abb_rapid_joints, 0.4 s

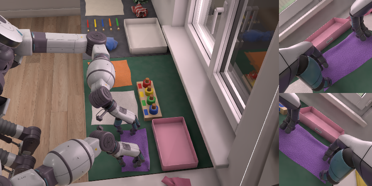R joints 132 71 -107 117 57 -51 51, 728 -329 30, 3 0 -100, 99 14 3, 32, tips 21 32 153, 30 84 155, 6 84 154. L joints 115 18 -87 108 40 -89 85, 721 -143 30, 5 -1 -100, -100 6 -5, 32, tips 21 -32 153, 30 -84 154, 6 -84 155. Torso joints 285. Base. Camera 675 -1175 1287, 7 72 -69, 100 -6 4
T_ROB_R: MoveAbsJ [132.1,71.5,-106.7,117.5,57.2,-51.2,50.8], vmax, fine, tool0;
T_ROB_R: g_MoveTo 31.7;
T_ROB_R: Set_thumb [21.0,32.1,153.0];
T_ROB_R: Set_index [29.7,84.4,154.7];
T_ROB_R: Set_middle [5.5,84.0,154.4];
T_ROB_L: MoveAbsJ [114.9,18.3,-87.3,108.0,40.2,-89.0,85.1], vmax, fine, tool0;
T_ROB_L: g_MoveTo 31.9;
T_ROB_L: Set_thumb [21.2,-31.7,153.3];
T_ROB_L: Set_index [29.6,-84.1,154.3];
T_ROB_L: Set_middle [5.6,-83.9,154.5];
Set_torso [284.5];
Set_base [0.0,0.0,0.0];

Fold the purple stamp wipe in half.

T_ROB_R: MoveAbsJ [131.6,71.5,-106.7,117.7,56.5,-51.0,51.3], vmax, fine, tool0;
T_ROB_R: g_MoveTo 31.8;
T_ROB_R: Set_thumb [21.1,32.3,153.0];
T_ROB_R: Set_index [29.9,83.9,154.7];
T_ROB_L: MoveAbsJ [114.5,18.5,-87.5,108.1,39.8,-88.8,85.2], vmax, fine, tool0;
T_ROB_L: g_MoveTo 32.2;
T_ROB_L: Set_thumb [21.4,-31.4,153.4];
T_ROB_L: Set_index [29.8,-83.8,154.3];
